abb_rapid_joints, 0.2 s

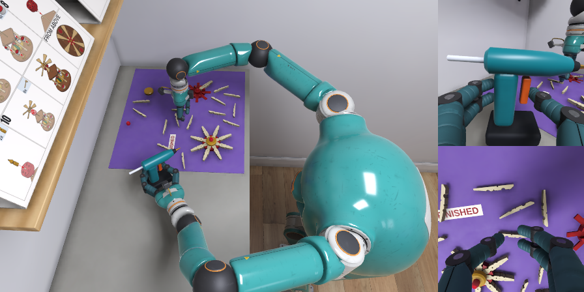R joints 112 64 -73 75 -84 94 -58, 615 -265 62, 1 -1 -100, 6 -100 1, 19, tips 0 -18 146, 12 18 147, -12 17 147. L joints 133 61 -130 111 -53 -42 -109, 630 28 115, 67 -74 -8, -74 -67 -1, 46, tips 0 33 146, 12 -31 147, -12 -31 147. Torso joints 381. Base. Camera 311 537 1067, 11 -56 -82, -98 -19 -1
T_ROB_R: MoveAbsJ [111.7,64.3,-73.0,74.7,-84.4,93.7,-57.6], vmax, fine, tool0;
T_ROB_R: g_MoveTo 18.7;
T_ROB_R: Set_thumb [0.0,-18.4,145.6];
T_ROB_R: Set_index [11.5,17.6,147.2];
T_ROB_R: Set_middle [-11.5,17.2,147.0];
T_ROB_L: MoveAbsJ [133.4,60.9,-130.1,110.9,-53.5,-42.4,-109.3], vmax, fine, tool0;
T_ROB_L: g_MoveTo 46.4;
T_ROB_L: Set_thumb [0.0,32.7,146.0];
T_ROB_L: Set_index [11.5,-30.5,146.8];
T_ROB_L: Set_middle [-11.5,-31.1,146.6];
Set_torso [381.3];
Set_base [0.0,0.0,0.0];

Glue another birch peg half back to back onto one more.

T_ROB_R: MoveAbsJ [114.4,56.5,-75.3,71.0,-84.0,92.5,-40.3], vmax, fine, tool0;
T_ROB_R: Set_thumb [0.0,-18.3,145.6];
T_ROB_R: Set_index [11.5,17.8,147.2];
T_ROB_R: Set_middle [-11.5,17.4,147.0];
T_ROB_L: MoveAbsJ [133.2,60.8,-130.1,110.9,-53.6,-42.5,-109.2], vmax, fine, tool0;
T_ROB_L: g_MoveTo 31.5;
T_ROB_L: Set_thumb [0.0,27.1,145.2];
T_ROB_L: Set_index [11.5,-26.2,145.6];
T_ROB_L: Set_middle [-11.5,-26.8,145.8];
Set_torso [382.1];
